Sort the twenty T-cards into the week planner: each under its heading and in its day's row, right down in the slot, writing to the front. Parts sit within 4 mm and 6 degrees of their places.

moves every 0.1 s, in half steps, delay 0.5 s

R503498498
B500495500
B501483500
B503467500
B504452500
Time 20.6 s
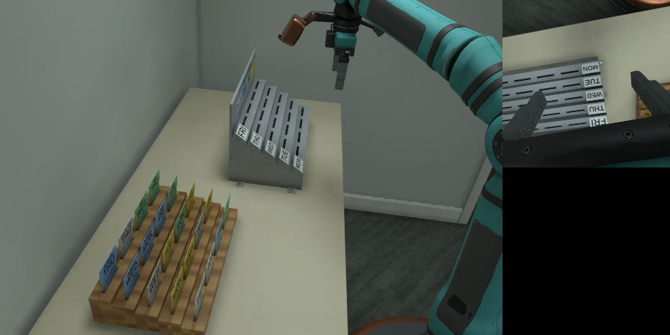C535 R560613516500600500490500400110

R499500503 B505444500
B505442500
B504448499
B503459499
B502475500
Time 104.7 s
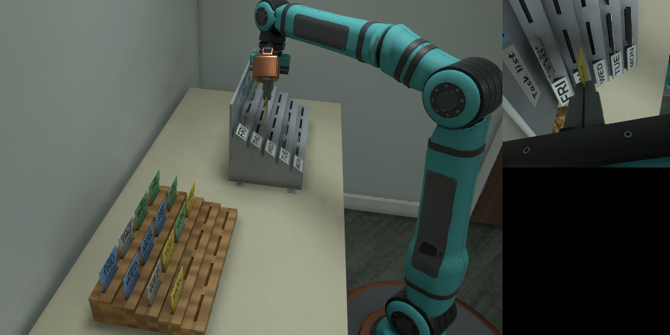C535 R515640537498599486599500484000

R538514638
R538516638
R534520633
R530524626
R524528613
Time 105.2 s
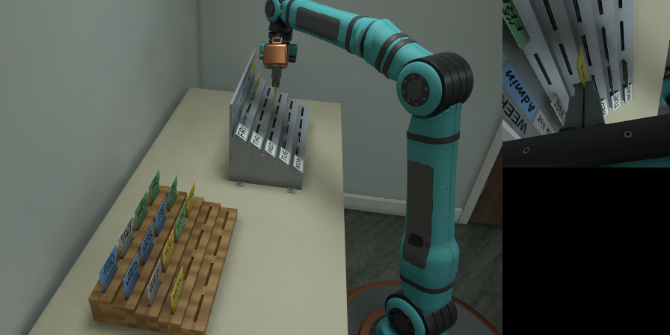C535 R524642568498599486599500484000

R516532602
R509538583
R501538564
R500526536
R499512517
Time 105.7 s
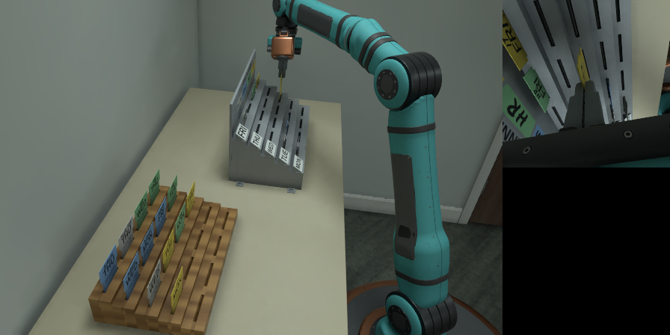C535 R530646594498599486599500484000

hold
hold
hold
hold
R502496496
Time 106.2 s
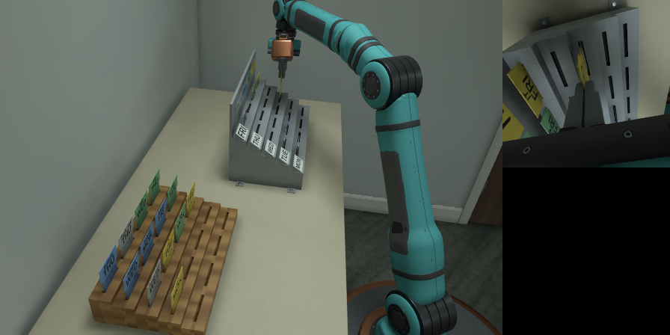C535 R532654611498599487599500484000

R501496494
hold
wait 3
R503504498
R505512497
R505520497
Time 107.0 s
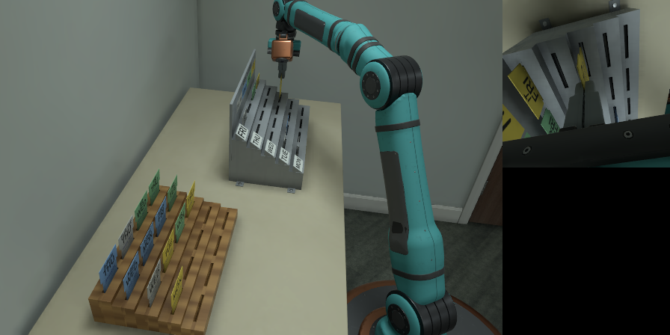C535 R532654611498599487599500484000

R503522498
R502534499
R502546499
R502554499
R502554499
R502544496
R502532496
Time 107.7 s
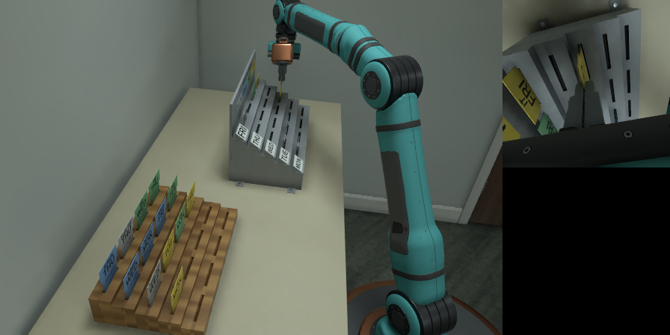C535 R532657611498599487599500484000

hold
R502504499
hold
R502498499
hold
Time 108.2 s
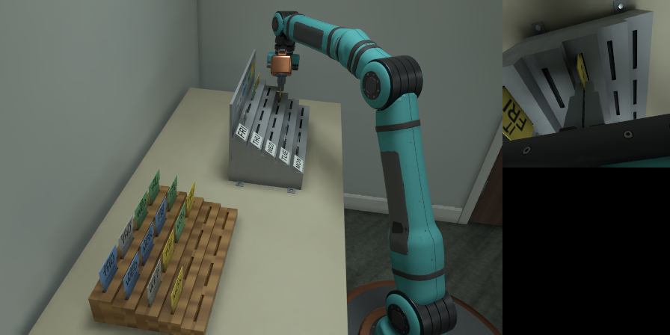C535 R532668611498599487599500484000

hold
R501496497500500500510
R501496497500500500508
hold
hold
hold
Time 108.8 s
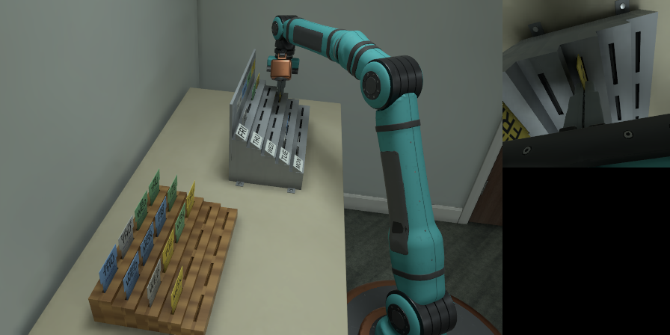C535 R532670611498599487599500484000

hold
R502472499
R502450496
R496430476
R489428450
R476434415
R469444391
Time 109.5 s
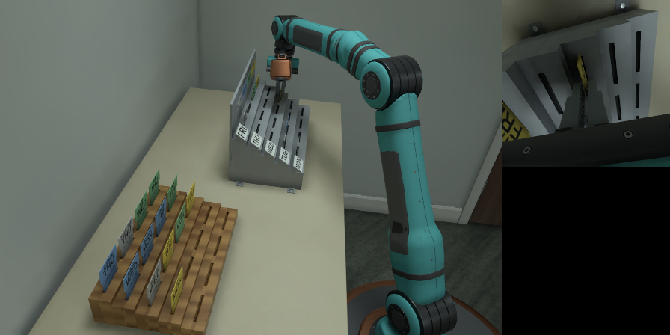C535 R532670611498599487599499484007

R463456374
R461466363
R459474360
R459478357
R459484357
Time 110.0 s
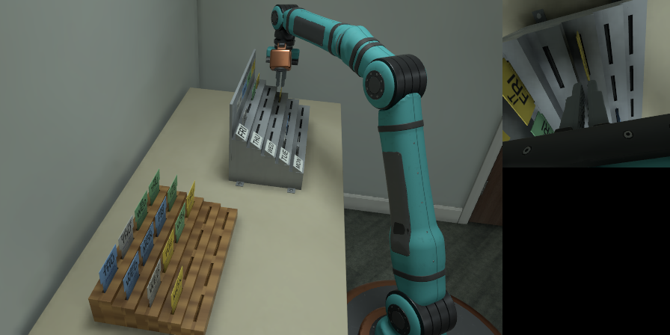C535 R530659605498599487599500484007

R459486357
R459490357
R459490357
R459492357
R459492357
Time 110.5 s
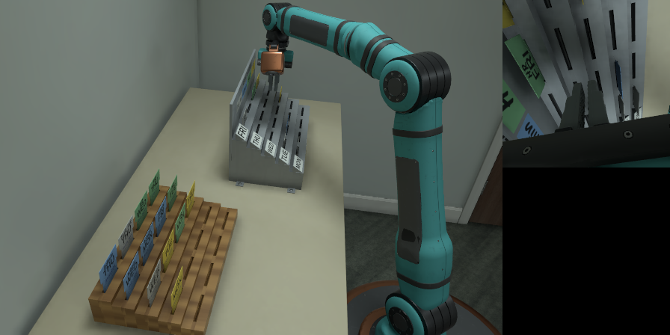C535 R522653578499599487599499484007

R458492355
R458494355
R458494355
R459496357
R458498358
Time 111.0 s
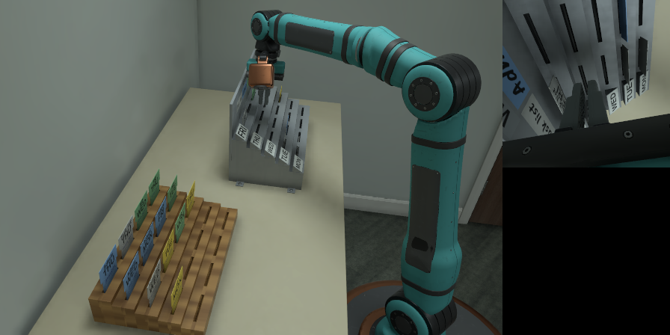C535 R513651549499599487599499484007

R458502358
R458504358
R459506357
R459508357
R458512358
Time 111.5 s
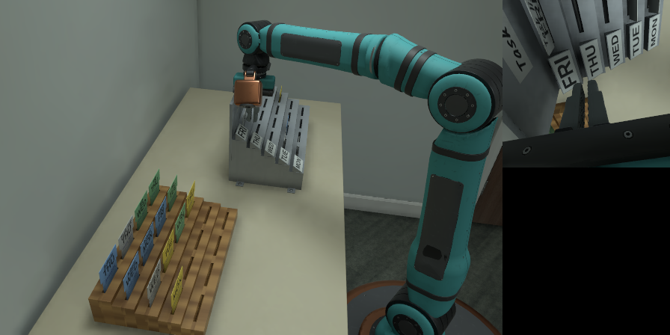C535 R504650520499599487599499484007

R458514358
R458516358
R458516358
R459516357
R458514358
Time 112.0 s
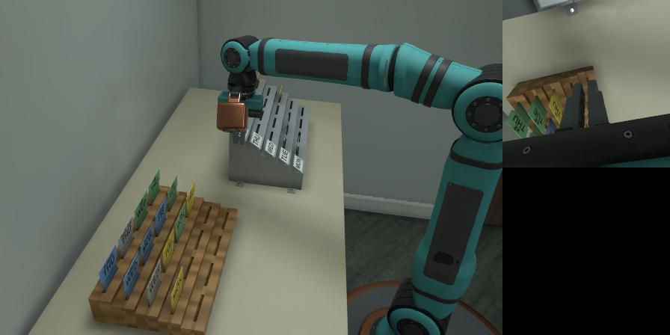C535 R495652491499599487599499484007

R456514356499500503518
R456514356
R456516356
R458516358
R458518358
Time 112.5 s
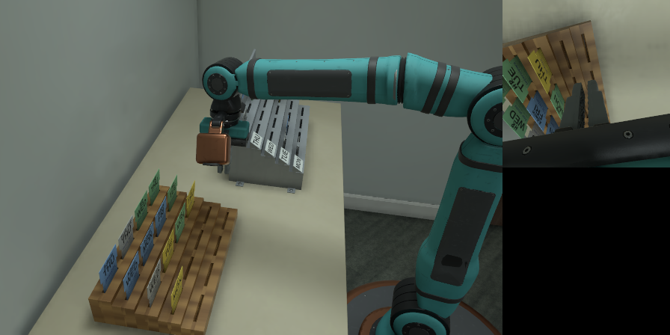C535 R486655462499599488599499484007

R457520361
R458526363
R461532370
R464536383
R471540404
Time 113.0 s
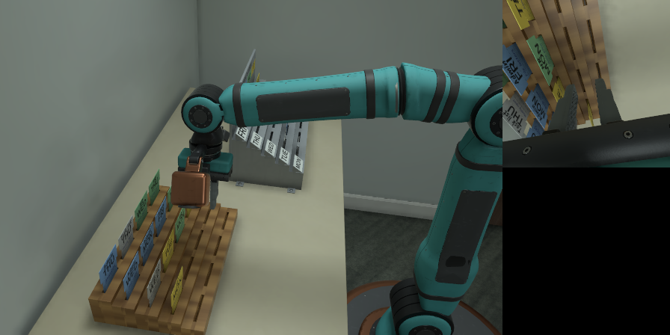C535 R477659433498599488599500484025

R476540427
R486528457
R493514478
hold
hold
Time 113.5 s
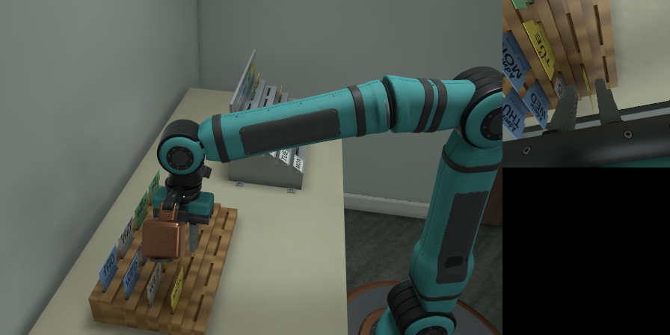C535 R469665405498599488599500484025

hold
hold
hold
R502498503
R501498504
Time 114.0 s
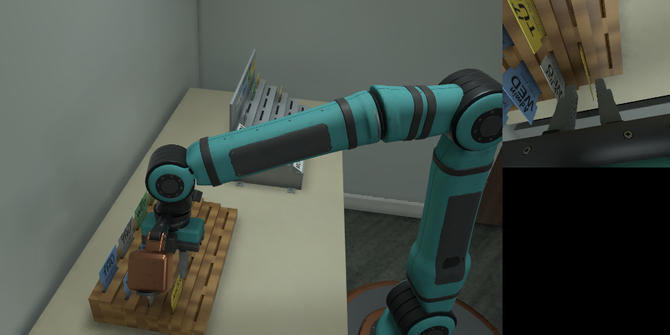C535 R466670396498599487599500484025

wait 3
R503520501
R503540501
R503552501
R501546502
R501528502
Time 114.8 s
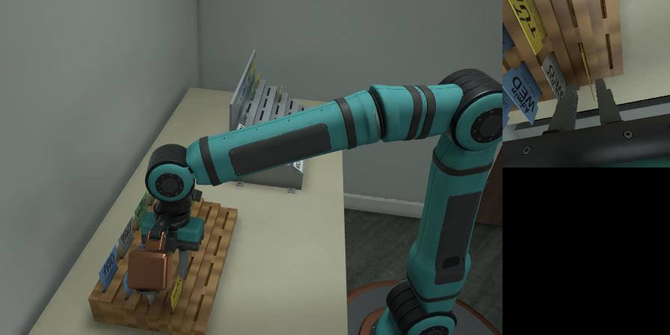C535 R466670396498599487599500484025

hold
hold
R503498501500500500490
hold
hold
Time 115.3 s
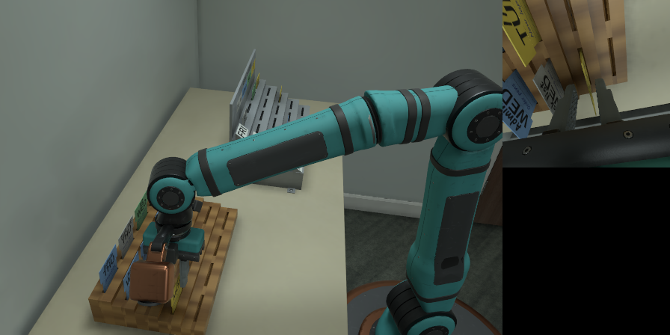C535 R466678396498599487599500484025

hold
R501496502500500500486
hold
hold
hold
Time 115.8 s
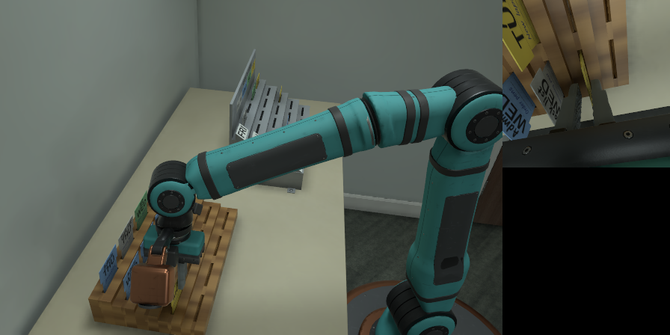C535 R466680396498599487599500484015

R502472499
R504444502
R511420517
R523414535
R535418561
R548424581
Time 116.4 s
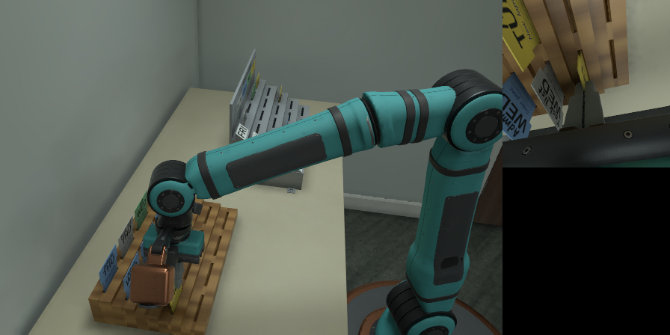C535 R466679396498599487599500484000

R558432600
R566438612
R570446619
R573454622
R572460625
